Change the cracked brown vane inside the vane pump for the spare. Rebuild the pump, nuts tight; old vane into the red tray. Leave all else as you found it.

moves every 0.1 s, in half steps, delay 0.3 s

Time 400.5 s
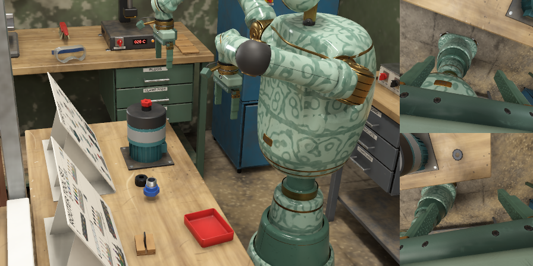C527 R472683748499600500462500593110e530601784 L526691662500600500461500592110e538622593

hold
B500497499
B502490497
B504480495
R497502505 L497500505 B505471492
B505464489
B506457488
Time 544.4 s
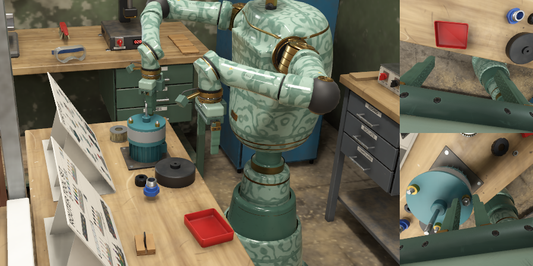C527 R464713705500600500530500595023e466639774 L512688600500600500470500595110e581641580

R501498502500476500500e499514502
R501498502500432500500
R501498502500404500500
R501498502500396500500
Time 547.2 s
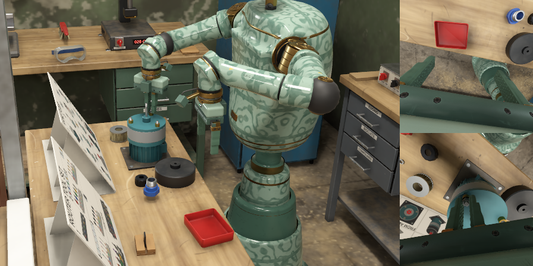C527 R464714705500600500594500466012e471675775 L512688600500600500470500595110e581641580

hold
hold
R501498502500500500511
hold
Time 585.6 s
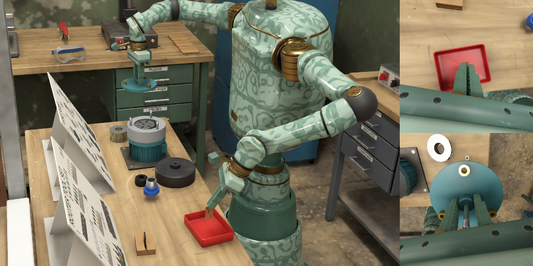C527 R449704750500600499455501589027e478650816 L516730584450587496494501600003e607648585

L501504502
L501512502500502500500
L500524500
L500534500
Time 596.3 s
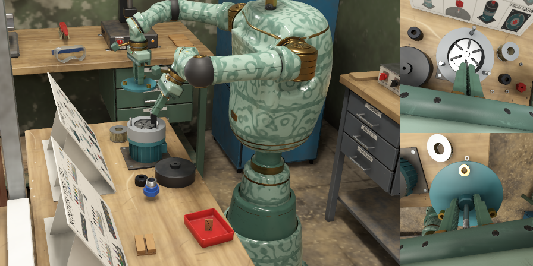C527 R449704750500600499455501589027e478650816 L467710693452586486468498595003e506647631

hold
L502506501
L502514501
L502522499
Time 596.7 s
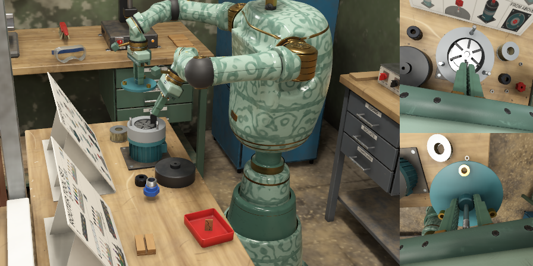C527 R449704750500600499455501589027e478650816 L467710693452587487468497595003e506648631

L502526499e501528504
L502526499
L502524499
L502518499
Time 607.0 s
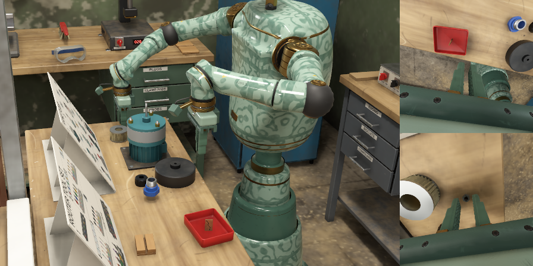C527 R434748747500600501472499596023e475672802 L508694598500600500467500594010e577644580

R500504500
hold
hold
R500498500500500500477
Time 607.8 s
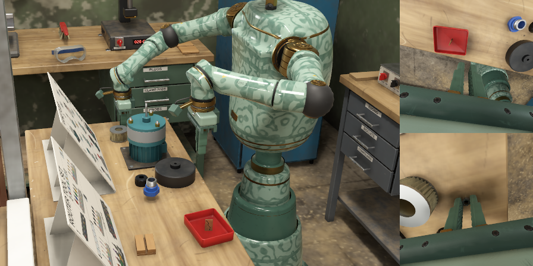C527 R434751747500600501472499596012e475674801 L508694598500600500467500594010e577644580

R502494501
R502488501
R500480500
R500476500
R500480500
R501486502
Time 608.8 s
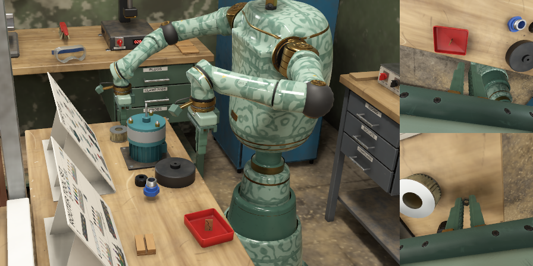C527 R434746747500600501471499596012e475671802 L508694598500600500467500594010e577644580

R503474489500456500500
R506462477500430500500
R509456466500412500500
R511456459499404498500
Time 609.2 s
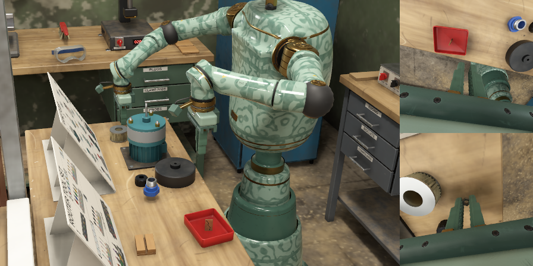C527 R434745746500600501466499594012e475671802 L507694598500600500467500594010e577644580

R511456455499400498500
R511460453500402500500
R511462453500402500500
R513462452500402500500
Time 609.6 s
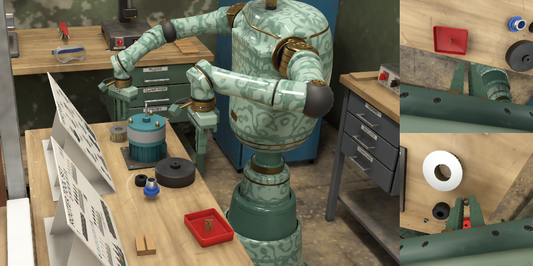C527 R435736740500600500417500556012e473668800 L508694598500600500467500594010e577644580

R513464452500402500500
R512466450500402500500
R512466448500402500500
R513466448500402500500
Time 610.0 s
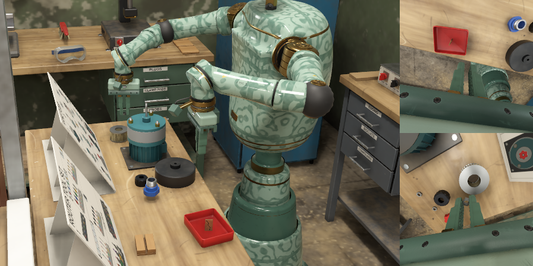C527 R438727729500600500401500483012e471667793 L508694598500600500467500594010e577644580

R513466448498400501500
R512468448498400501500
R513470448500402500500
R513472448500404500500
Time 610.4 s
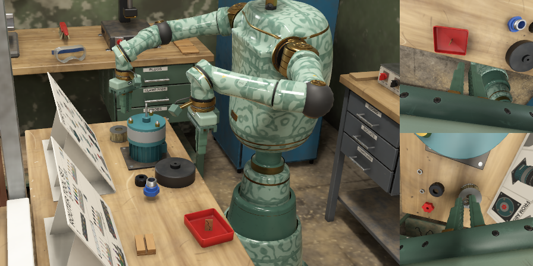C527 R441719718500600500440500420012e469666784 L508694598500600500467500594010e577644580

R515472445498402501500
R515476445498402501500
R515478445501402502500e507510441
R514484443501402502500
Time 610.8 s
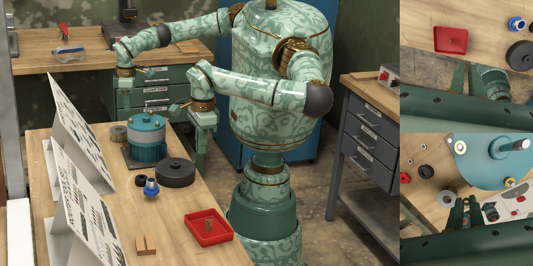C527 R444713706501600500512500401012e468666773 L508694598500600500467500594010e577644580

R513492448500410500500
R510502464498430501500
R505512482498454501500
R502510493500478500500
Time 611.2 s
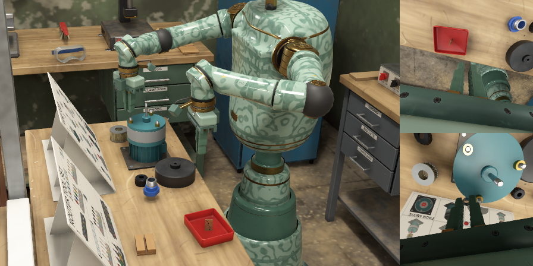C527 R447708694501600500577500436012e469667760 L508694598500600500467500594010e577644580

hold
hold
R501498502500500500500
R501500502
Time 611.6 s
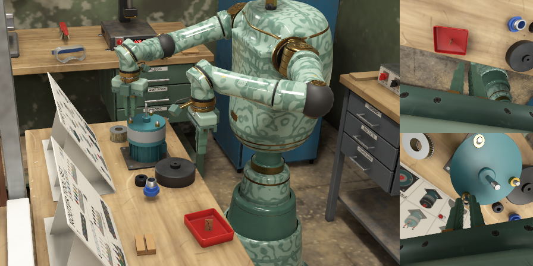C527 R448710688501600500595499469012e472670754 L508694598500600500467500594010e577644580

R501504502498498501500
R501508502
R501510502
R501510502
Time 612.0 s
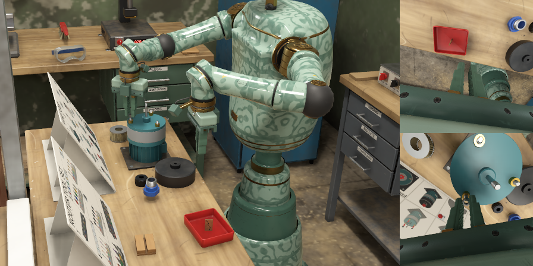C527 R448710688501600500595499470012e472670754 L508694598500600500467500594010e577644580

R502506499
hold
hold
hold
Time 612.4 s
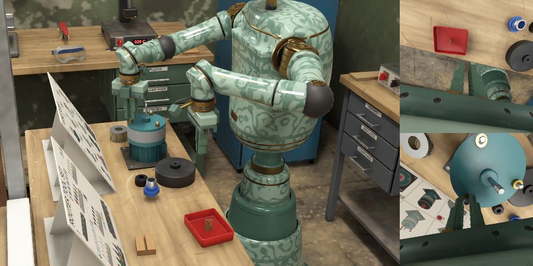C527 R448712688501600500595499470012e472672755 L508694598500600500467500594010e577644580

hold
R500500500
R500502500500508500500
R500504500500544500500
R500504500500582500500
R500504500500598500500
R500504500500600500500
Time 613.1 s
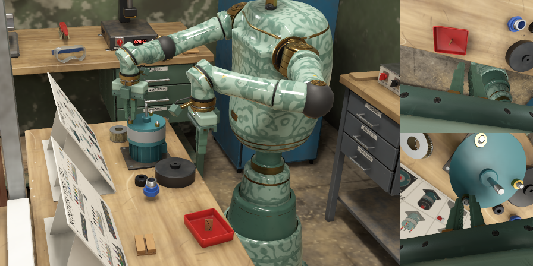C527 R448713688501600500595499468012e472672755 L508693598500600500467500594010e577644580

R501504502500602500500
R501504502500604500500
R501504502502604499500
R501504502502602499500e498488501
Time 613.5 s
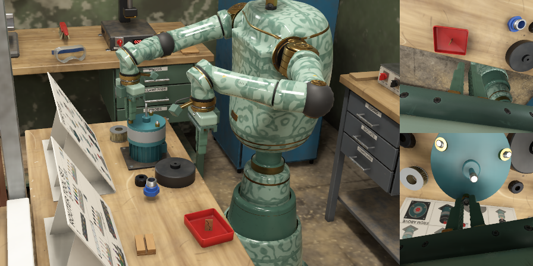C527 R448713688500600500554500416012e471668756 L508693598500600500467500594010e577644580

R501504502500604500500
R501504502500602500500
R501504502500602500500
R501504502500602500500
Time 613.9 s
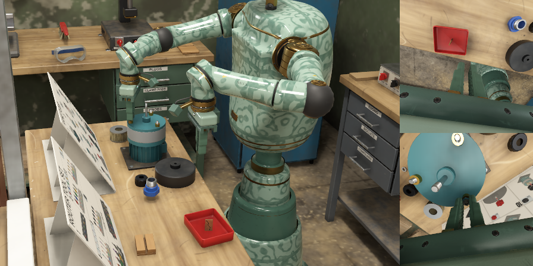C527 R448713688500600500478500402012e469664757 L508693598500600500467500594010e577644580

R501504502502602499500
R501504502502604499500
R501504502500602500500
R501504502500602500500
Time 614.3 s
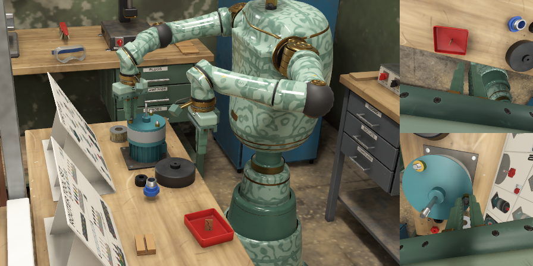C527 R448713688500600500416499445012e468660758 L508694598500600500467500594010e577644580

R501504502500602500500
R501504502500602500500
R501504502500602500500
R501504502502604499500
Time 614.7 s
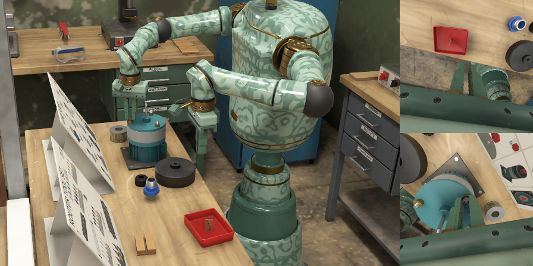C527 R448712688500600500402500521012e468655757 L508694598500600500467500594010e577644580

R501504504502602499500
R501504504500602500500
R501504504500604500500
R501504504500602500500
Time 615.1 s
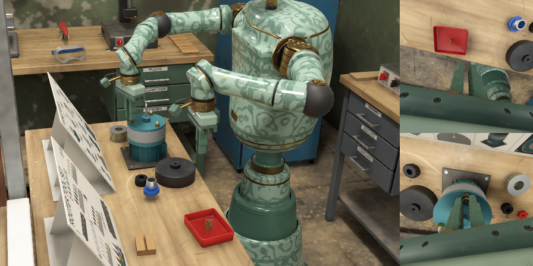C527 R448712688500600500445500584012e467650757 L508694598500600500467500594010e577644580

R501504504502602499500
R501504504502596499500
R501504504502560499500
R501504504502520499500
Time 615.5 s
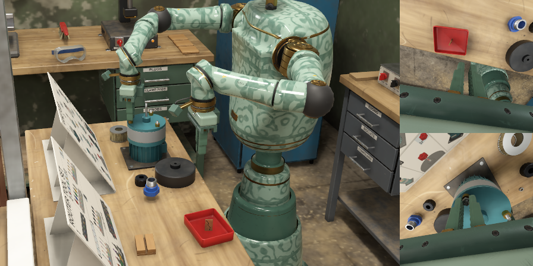C527 R448712688500600500519500598012e467645756 L508694598500600500467500594010e577644580

hold
hold
R501504504500500500511
hold
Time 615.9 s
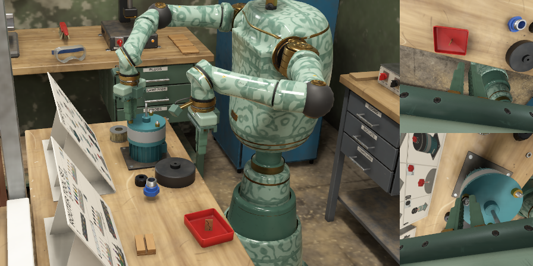C527 R448712688501600500561500579012e468642755 L508694598500600500467500594010e577644580

hold
hold
R502500499500476500500
R502500499500434500500
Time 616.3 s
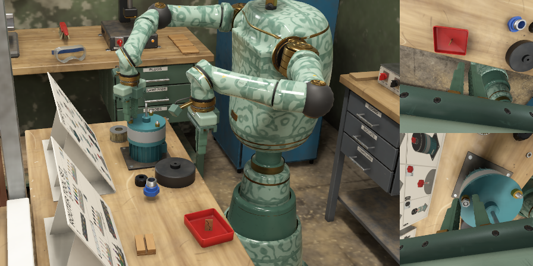C527 R448713688501600500561500579023e468642756 L507694598500600500467500594010e577644580

R501500502500404500500
R500498500500396500500
R500498500500396500500
R501500502500394500500
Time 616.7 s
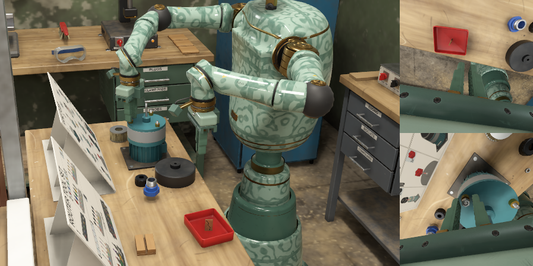C527 R448713688501600500531500595023e468644756 L508694598500600500467500594010e577644580

R501500502500394500500
R500500500500396500500
R500500500500396500500
R502498499500396500500
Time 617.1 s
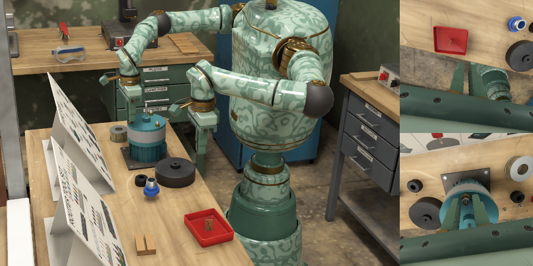C527 R448713688501600500453500588023e467649757 L508694598500600500467500594010e577644580

R502498499500396500500
R502500499500396500500
R500500500500396500500
R500500500500394500500
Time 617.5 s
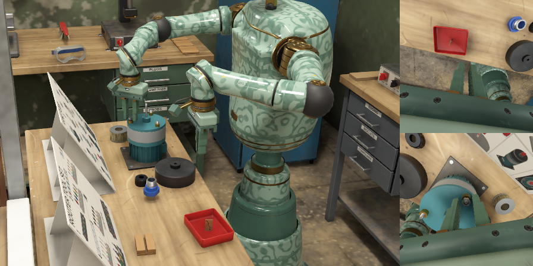C527 R448713688500600500404500527023e468655757 L508694598500600500467500594010e577644580

R500498500500394500500
R501500502500396500500
R501500502500394500500
R502500499498394501500
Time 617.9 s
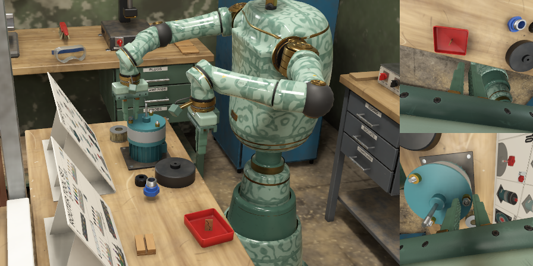C527 R448713688500600500414500450023e468660757 L508694598500600500467500594010e577644580

R502498499498396501500
R500498500500396500500
R500500500500396500500
R500500500500394500500
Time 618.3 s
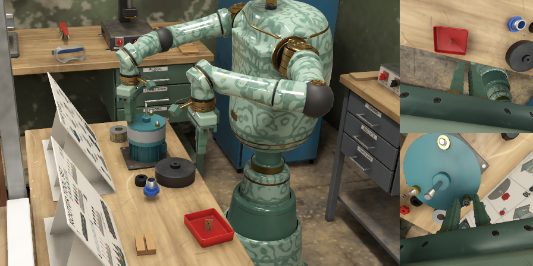C527 R448713688500600500476500403023e469664757 L508694598500600500467500594010e577644580

R502500501500396500500
R500498500500396500500
R500498500500394500500
R502498499498394501500
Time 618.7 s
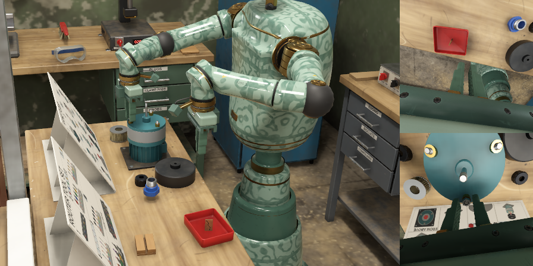C527 R448713688501600500554500416023e471668756 L508694598500600500467500594010e577644580

R502500499498420501500
R501500502500462500500
hold
hold
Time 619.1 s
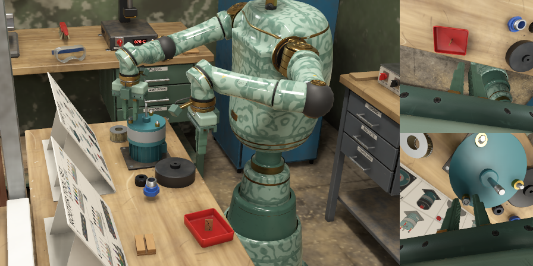C527 R448713688501600500598499478023e472672755 L508694598500600500467500594010e577644580

R500500500500500500477
hold
hold
hold
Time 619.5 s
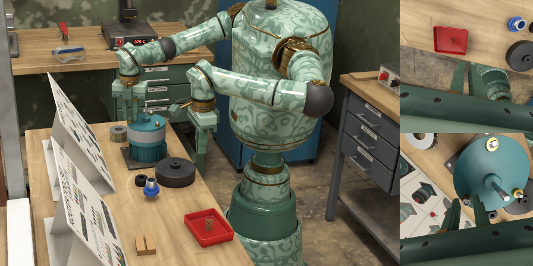C527 R448713688501600500599499487022e473673754 L508694598500600500467500594010e577644580

R500500500500508500500
R500500500500546500500
R500500500500584500500
R500500500501600502500e494488506
R500500500501606502500
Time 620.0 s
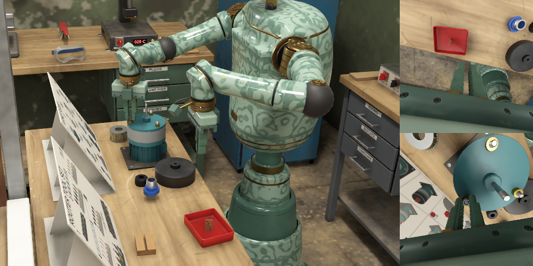C527 R448713688501600500599499485012e473673754 L508694598500600500467500594010e577644580

R500500500500604500500
R500500500500604500500
R500500500500606500500
R500500500500606500500
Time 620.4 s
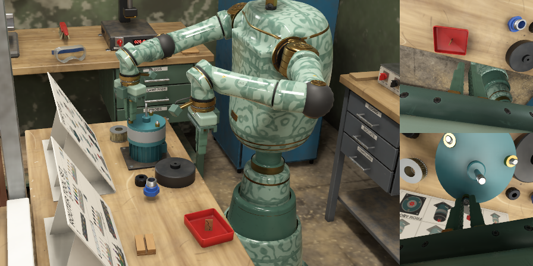C527 R448713688500600500565500424012e471670756 L508694598500600500467500594010e577644580

R500500500500604500500
R500500500500606500500
R500500500502604499500
R500500500500604500500
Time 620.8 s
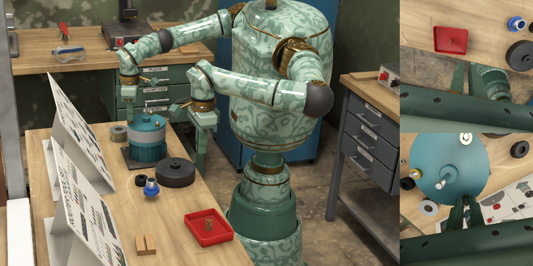C527 R448713688500600500490500401012e469665757 L508694598500600500467500594010e577644580

R500500500500604500500
R500500500500604500500
R500500500500606500500
R500500500500604500500
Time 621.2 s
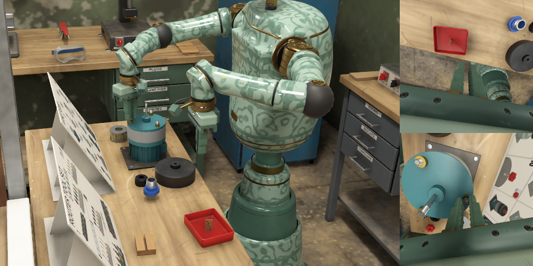C527 R448713688500600500421500439012e468660757 L508694598500600500467500594010e577644580

R500500500502604499500
R500500500502606499500
R500500500501606502500
R500500500501604502500
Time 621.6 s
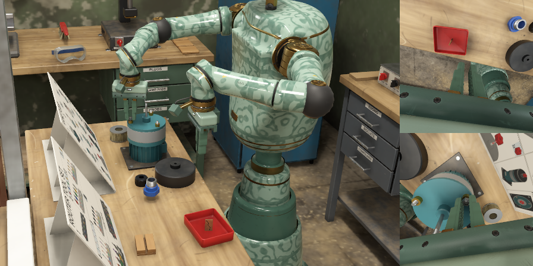C527 R448713688500600500401500514012e468655757 L508694598500600500467500594010e577644580

R500500500500604500500
R500500500500604500500
R500500500500604500500
R500500500501606502500
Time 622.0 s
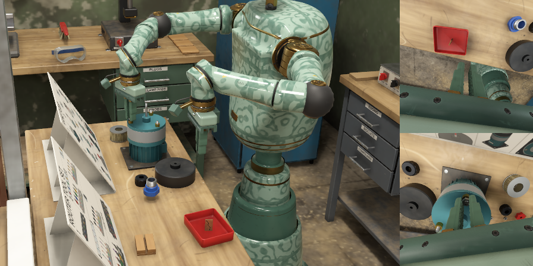C527 R448713688500600501442500581012e467650757 L508694598500600500467500594010e577644580

R500500500501606502500
R500500500500596500500
R500500500500560500500
hold
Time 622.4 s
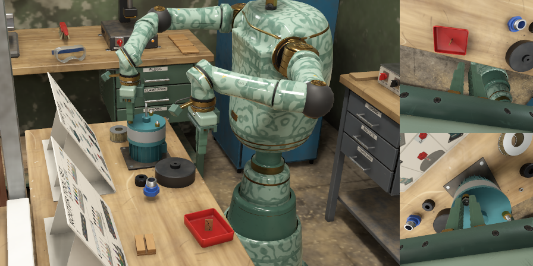C527 R448713688501600500519500598012e468645756 L508694598500600500467500594010e577644580

hold
R500500500500500500500
R500500500500500500511
hold
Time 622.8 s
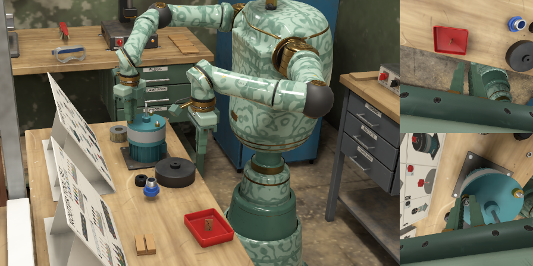C527 R448713688501600500561500579012e468641755 L508694598500600500467500594010e577644580

hold
hold
R501498502500494500500
R501498502500456500500
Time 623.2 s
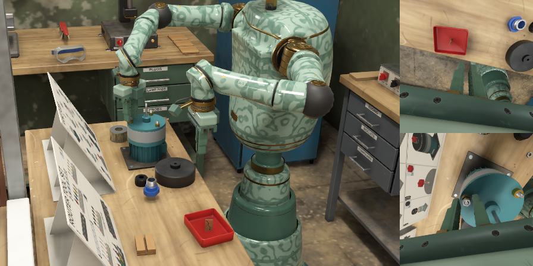C527 R448713688501600500561500579023e468642755 L508694598500600500467500594010e577644580

R500500500500416500500
R500502500500398500500
R502500499500394500500
R502498501500394500500
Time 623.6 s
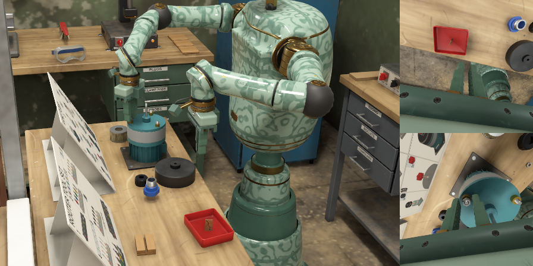C527 R448713688501600500540500591023e468642755 L508694598500600500467500594010e577644580

R501500502500396500500
R501500502500396500500
R500500500500396500500
R500500500500396500500
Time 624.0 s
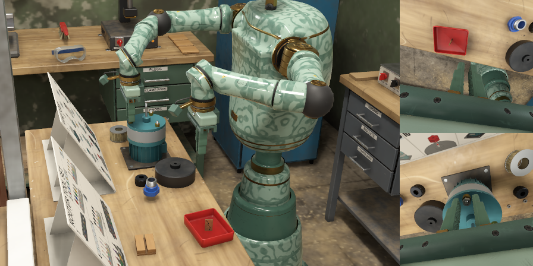C527 R448713688500600500462500592023e467648756 L508694598500600500467500594010e577644580

R500498500500396500500
R502498501500396500500
R502500501500396500500
R500500500500396500500
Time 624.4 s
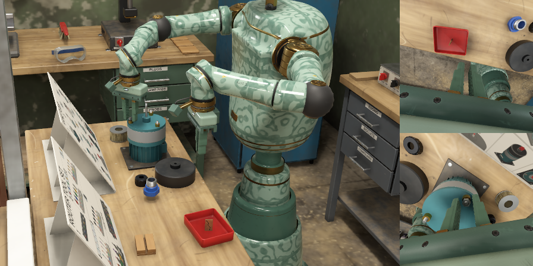C527 R448713688500600500407500537023e468654757 L508694598500600500467500594010e577644580

R500500500500396500500
R500500500500396500500
R502500499500394500500
R502500501500396500500
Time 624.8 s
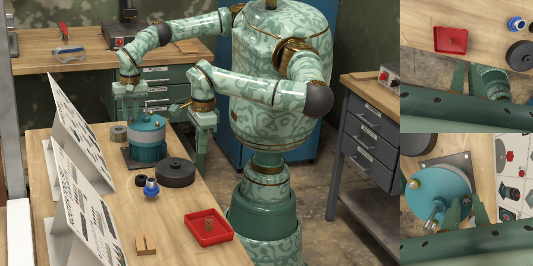C527 R448713688500600500409500459023e468659757 L508694598500600500467500594010e577644580

R501498502498396501500
R500500500498396501500
R500500500500396500500
R502500499500394500500
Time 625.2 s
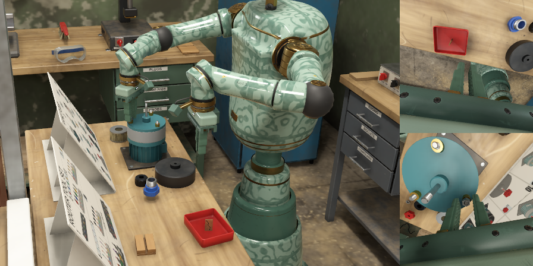C527 R448713688500600500467500406023e469663757 L508694598500600500467500594010e577644580

R502498499500394500500
R501500502500394500500
R501500502498396501500
R501500502498396501500
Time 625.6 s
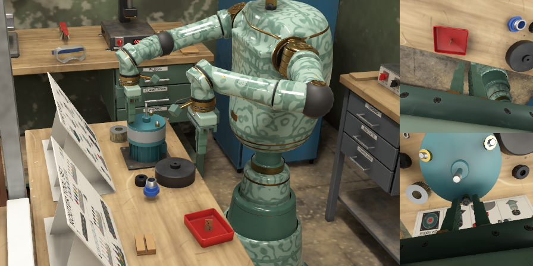C527 R448713688501600500545500411023e470668756 L508694598500600500467500594010e577644580

R500498500500402500500e512522490
R502498499501440502500
R502500499501480502500
R501500502500498500500
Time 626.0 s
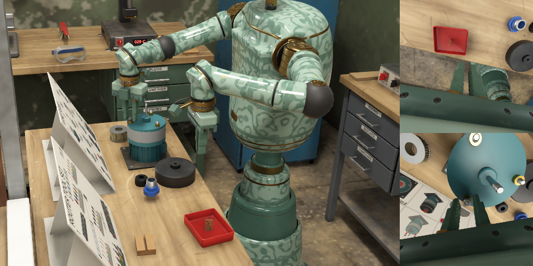C527 R448713688501600500595499470023e472672755 L508694598500600500467500594010e577644580

hold
R500498500500502500477
hold
R502500499500500500500
